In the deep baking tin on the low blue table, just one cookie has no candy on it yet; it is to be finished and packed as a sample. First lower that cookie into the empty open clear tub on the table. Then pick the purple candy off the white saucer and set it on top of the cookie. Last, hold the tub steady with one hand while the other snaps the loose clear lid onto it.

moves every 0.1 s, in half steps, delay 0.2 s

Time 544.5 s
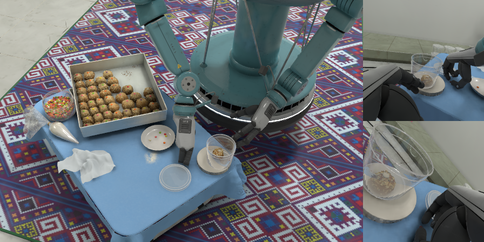C546 R508715419497600497493497400003t517534606i518560608m506543574e481611478 L544705440423564509512500599095t515508624i521398625m504398626e614613471

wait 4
Rt501501500
hold
hold
Rt500504500i500495500
hold
hold
Rt500502500i501495500
hold
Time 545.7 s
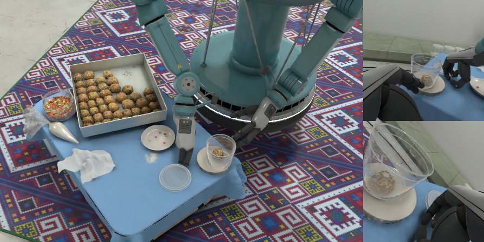C546 R508715419498600497493497400000t518538606i519556608m506543574e481611478 L544705440423564509512500599095t515508624i521398625m504398626e614613471

Rt500498500i500499500
Rt500499499i500500499m500500498
Rm500500497
Rt500502499i500498499
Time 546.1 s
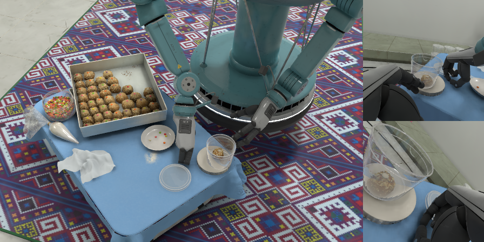C546 R508715418498600497492497400000t518537606i519554608m506543574e481611478 L544705440423564509512500599095t515508624i521398625m504398626e614613471

Rm500500497
hold
Rm500500498
hold
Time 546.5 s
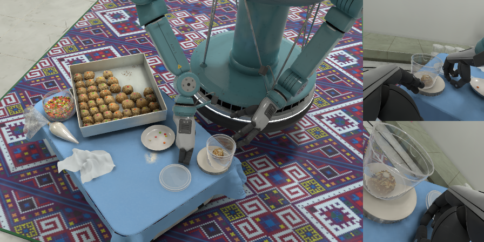C546 R508715419497600497493497400000t518537606i519554607m506544571e481611478 L544705440423564509512500599095t515508624i521398625m504398626e614613471

hold
hold
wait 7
R500500500
R500498500
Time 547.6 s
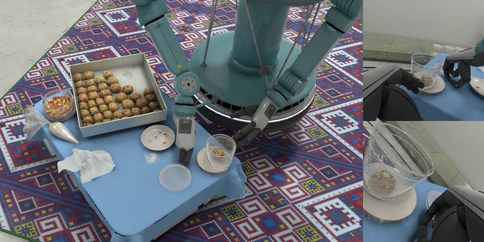C546 R508715419497600497493497400000t518537606i519554607m507544570e481611478 L544705440423564509512500599095t515508624i521398625m504398626e614613471

R500496500
R500494500
R500492500
R502490499
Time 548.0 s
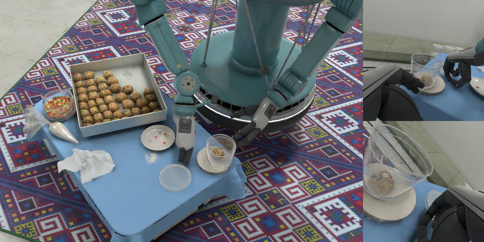C546 R508715419497600497493497400000t518537606i519554608m507544569e480611479 L544705440423564509512500599095t515508624i521398625m504398626e614613471

R502488499
R500486500
R500488500
R500490500e486494495
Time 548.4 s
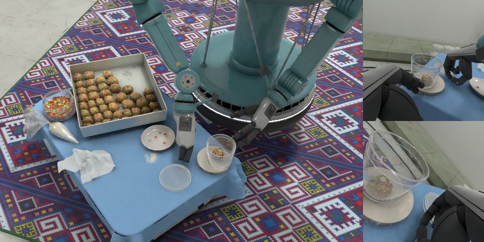C546 R508712419497600497492497400000t518537606i519554608m507544569e477611480 L544705440423564509512500599095t515508624i521398625m504398626e614613471

R500494500e491496494
R499496498
hold
hold
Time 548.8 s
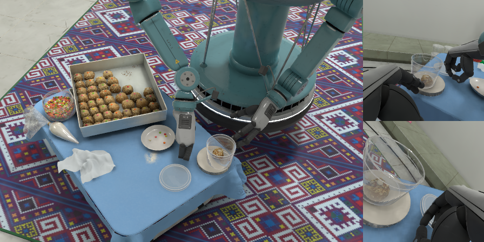C546 R508711419497600497493497400000t518537606i519554608m507544569e476610479 L544705440423564509512500599095t515508624i521398625m504398626e614613471

hold
R503500500500502500500
R506500501500506500500
R511500502500510500500
R514500502501514502500
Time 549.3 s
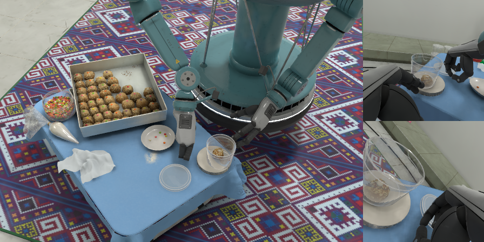C546 R509711419497600497491497400000t518537606i519554608m507544569e476610479 L544705440423564509512500599095t515508624i521398625m504398626e614613471

R517500503501518502500
R520500503500520500500
R520502503500522500500
R521500502500522500500
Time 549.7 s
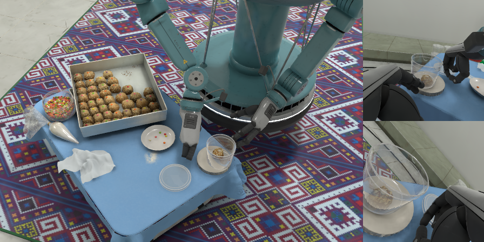C546 R512711419497600498479497402000t518537606i519554608m507544569e481612480 L544705440423564510512500599095t515508624i521398625m504398626e614613471

R520500503500520500500
R514500502501516502500
R513500501500512500500
R510500500500508500500
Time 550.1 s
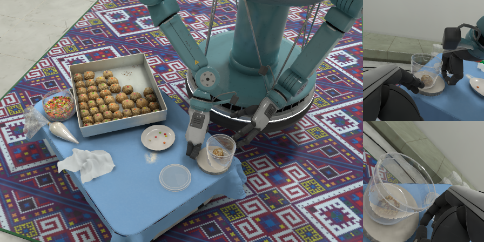C546 R516711420496600499465498406000t518537606i519554608m507544569e488613480 L544705440423564509512500599095t515508624i521398625m504398626e614613471

R503504500
R500506500
hold
hold
